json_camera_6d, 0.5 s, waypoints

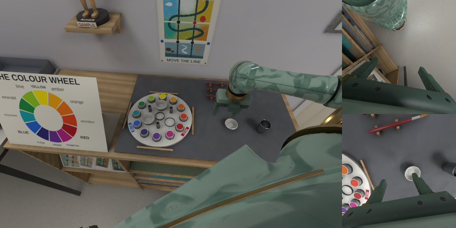R 217 -4 632, 0 52 86, 99 9 -6, 70. L -328 460 560, -3 49 87, -77 54 -33, 110. Base. Head -30 55. Camera 1428, 0 -57 -82
{"right": {"position": [0.217, -0.004, 0.632], "rotation": [0.103, -0.852, 0.513, 0.995, 0.086, -0.056], "gripper": 0.070}, "left": {"position": [-0.328, 0.460, 0.560], "rotation": [0.634, 0.683, -0.362, -0.772, 0.541, -0.333], "gripper": 0.110}, "base": [0.000, 0.000, 0.000], "head": [-0.525, 0.961]}

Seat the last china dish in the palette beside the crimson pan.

{"right": {"position": [0.263, 0.024, 0.647], "rotation": [-0.030, -0.818, 0.574, 1.000, -0.025, 0.017], "gripper": 0.070}, "left": {"position": [-0.328, 0.460, 0.560], "rotation": [0.634, 0.683, -0.362, -0.772, 0.541, -0.333], "gripper": 0.110}, "base": [0.000, 0.000, 0.000], "head": [-0.523, 0.961]}
